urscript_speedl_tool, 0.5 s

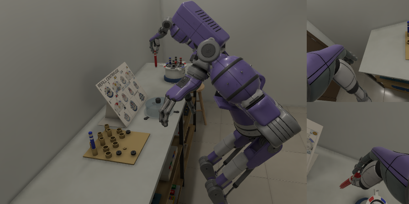R -17 431 1658, 0 100 0, -83 0 55, 9, tips 15 35 125, 25 60 125, 6 58 125, -10 43 56. L 54 391 663, 0 100 0, 91 0 41, 96, tips 15 12 123, 21 -106 124, 4 -106 125, -13 -107 122. Base. Camera 731, -3 45 89, 100 7 0

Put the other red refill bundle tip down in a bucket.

speedl(in_tool([-0.235, 0.028, 0.024, 0.00, 0.01, 0.33]), a=5) # right
rq_move(255) # right
set_thumb([0.000, 0.000, 0.000]) # right
set_index([0.000, 0.000, 0.000]) # right
set_middle([0.000, 0.000, 0.000]) # right
set_ring([0.000, 0.000, 0.000]) # right
speedl(in_tool([0.000, 0.000, 0.000, 0.00, 0.00, 0.00]), a=5) # left
rq_move(0) # left
set_thumb([0.000, 0.000, 0.000]) # left
set_index([0.000, 0.000, 0.000]) # left
set_middle([0.000, 0.000, 0.000]) # left
set_ring([0.000, 0.000, 0.000]) # left
set_base([0.000, 0.000, 0.000])
